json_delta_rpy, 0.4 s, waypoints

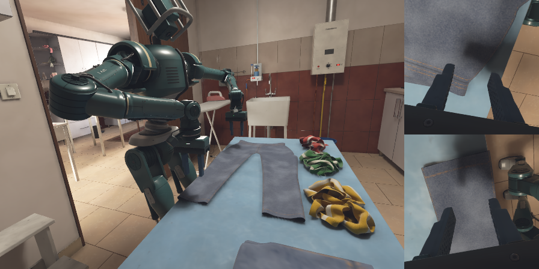R 293 -258 881, 0 0 -100, -100 -1 0, 44. L 313 250 880, 0 1 -100, -100 0 0, 44. Base. Camera 588 -809 1172, -41 88 -25, 91 40 -8

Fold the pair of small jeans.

{"right": {"position": {"x": -12.8, "y": -3.0, "z": -63.4}}, "left": {"position": {"x": 3.4, "y": 2.0, "z": -64.4}}}
